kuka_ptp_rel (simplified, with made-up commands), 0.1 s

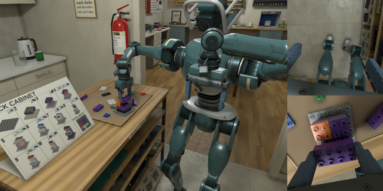R joints 99 103 -105 136 -96 87 121, 262 -387 103, 0 0 -100, -100 -4 0, 62. L joints 118 40 -93 108 -64 98 -110, 393 140 302, 0 0 -100, 0 -100 0, 110. Torso joints 427. Base. Camera 989 372 613, -69 -58 -43, -64 77 -1

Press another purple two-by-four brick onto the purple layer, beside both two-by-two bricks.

R: PTP_REL {A1 -0.43, A2 -0.12, A3 -0.45, A4 -0.17, A5 -0.53, A6 -0.69, A7 -0.01}
R: GRIP(52.5)
